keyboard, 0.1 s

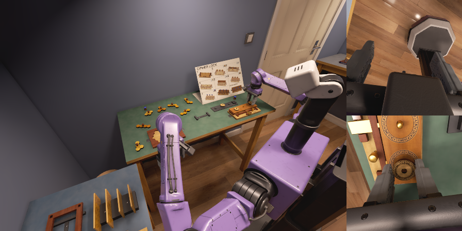R 535 686 971, 1 100 1, -46 0 89, 35. L -39 557 388, 0 100 0, 75 0 66, 94. Base. Camera 748, -4 63 78, 100 7 0

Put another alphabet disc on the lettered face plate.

R> f5 x10
